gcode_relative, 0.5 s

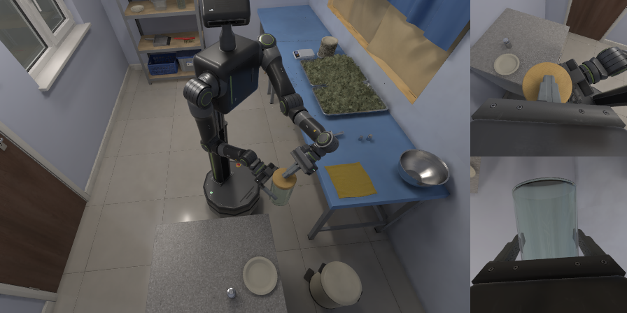R 551 -235 235, 95 -4 -30, 4 100 0, 99. L 551 -232 350, -36 -66 -66, -87 48 0, 0. Camera 735 -738 1153, -41 45 -80, 77 64 -4

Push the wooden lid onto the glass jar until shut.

T1 G91 G1 X0.1 Y0.1 Z0.4 A0.1 B0.1 C0.0 S89.2
T2 G91 G1 X-1.0 Y-0.7 Z-1.5 A0.0 B0.0 C0.0 S1.4
